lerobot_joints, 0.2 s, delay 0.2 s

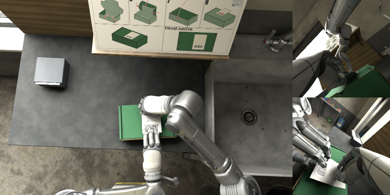R joints 44 34 -33 98 75 -78 -28, 644 -108 87, -2 2 -100, 20 98 2, 12, tips 16 36 134, 25 65 136, 6 65 135, -11 65 131. L joints 32 2 -75 85 -64 -89 91, 564 -115 102, 84 9 -53, -52 -6 -85, 17, tips 16 -34 134, 24 -66 136, 6 -67 135, -11 -67 131. Torso joints 723. Base. Camera 500 -84 1079, 20 0 -98, 1 -100 1
{"right_j1.pos": 43.8, "right_j2.pos": 34.2, "right_j3.pos": -33.1, "right_j4.pos": 97.7, "right_j5.pos": 74.7, "right_j6.pos": -78.2, "right_j7.pos": -28.2, "right_grip.pos": 12, "right_thumb_x.pos": 16.2, "right_thumb_y.pos": 36.4, "right_thumb_z.pos": 134.4, "right_index_x.pos": 25.3, "right_index_y.pos": 65.0, "right_index_z.pos": 135.6, "right_middle_x.pos": 6.4, "right_middle_y.pos": 65.0, "right_middle_z.pos": 135.1, "right_ring_x.pos": -11.2, "right_ring_y.pos": 65.4, "right_ring_z.pos": 131.3, "left_j1.pos": 32.3, "left_j2.pos": 2.1, "left_j3.pos": -75.5, "left_j4.pos": 84.9, "left_j5.pos": -64.4, "left_j6.pos": -89.3, "left_j7.pos": 91.3, "left_grip.pos": 16, "left_thumb_x.pos": 15.8, "left_thumb_y.pos": -33.8, "left_thumb_z.pos": 134.2, "left_index_x.pos": 24.4, "left_index_y.pos": -66.3, "left_index_z.pos": 135.7, "left_middle_x.pos": 6.2, "left_middle_y.pos": -67.3, "left_middle_z.pos": 135.0, "left_ring_x.pos": -10.9, "left_ring_y.pos": -67.5, "left_ring_z.pos": 130.8, "t1.pos": 722.7, "forward.pos": 0.0, "left.pos": 0.0, "turn_left.pos": 0.0}

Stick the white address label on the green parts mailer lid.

{"right_j1.pos": 43.0, "right_j2.pos": 33.8, "right_j3.pos": -33.4, "right_j4.pos": 96.8, "right_j5.pos": 74.6, "right_j6.pos": -77.3, "right_j7.pos": -29.3, "right_grip.pos": 12, "right_thumb_x.pos": 15.9, "right_thumb_y.pos": 35.9, "right_thumb_z.pos": 134.1, "right_index_x.pos": 25.4, "right_index_y.pos": 65.1, "right_index_z.pos": 135.6, "right_middle_x.pos": 6.4, "right_middle_y.pos": 66.5, "right_middle_z.pos": 135.8, "right_ring_x.pos": -11.2, "right_ring_y.pos": 65.4, "right_ring_z.pos": 131.3, "left_j1.pos": 31.2, "left_j2.pos": -0.8, "left_j3.pos": -68.6, "left_j4.pos": 92.2, "left_j5.pos": -49.8, "left_j6.pos": -90.3, "left_j7.pos": 78.1, "left_grip.pos": 16, "left_thumb_x.pos": 15.7, "left_thumb_y.pos": -33.7, "left_thumb_z.pos": 134.1, "left_index_x.pos": 24.4, "left_index_y.pos": -66.3, "left_index_z.pos": 135.7, "left_middle_x.pos": 6.2, "left_middle_y.pos": -67.3, "left_middle_z.pos": 134.9, "left_ring_x.pos": -10.9, "left_ring_y.pos": -67.5, "left_ring_z.pos": 130.8, "t1.pos": 722.2, "forward.pos": -0.1, "left.pos": 0.0, "turn_left.pos": 0.0}
